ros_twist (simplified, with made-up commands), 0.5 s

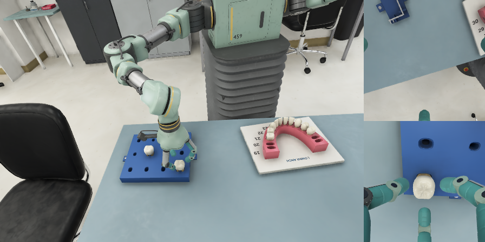R 534 -356 77, 0 0 -100, -80 59 0, 45, tips 0 -30 147, 27 16 147, -26 15 147. L 576 323 291, 0 0 -100, 0 -100 0, 142, tips 0 82 147, 71 -41 147, -71 -41 147. Base. Camera 987 -313 628, -76 -1 -65, 9 99 -13

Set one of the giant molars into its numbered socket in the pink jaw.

right_twist: {linear: {x: 0.000, y: 0.003, z: -0.019}, angular: {x: 0.00, y: 0.00, z: 0.00}}
right_gripper: {position: 0.045}
right_thumb: {thumb_x: 0.000, thumb_y: 0.000, thumb_z: 0.000}
right_index: {index_x: 0.000, index_y: 0.000, index_z: 0.000}
right_middle: {middle_x: 0.000, middle_y: 0.000, middle_z: 0.000}
left_twist: {linear: {x: 0.000, y: 0.000, z: 0.000}, angular: {x: 0.00, y: 0.00, z: 0.00}}
left_gripper: {position: 0.142}
left_thumb: {thumb_x: 0.000, thumb_y: 0.000, thumb_z: 0.000}
left_index: {index_x: 0.000, index_y: 0.000, index_z: 0.000}
left_middle: {middle_x: 0.000, middle_y: 0.000, middle_z: 0.000}
cmd_vel: {linear: {x: 0.000, y: 0.000}, angular: {z: 0.000}}
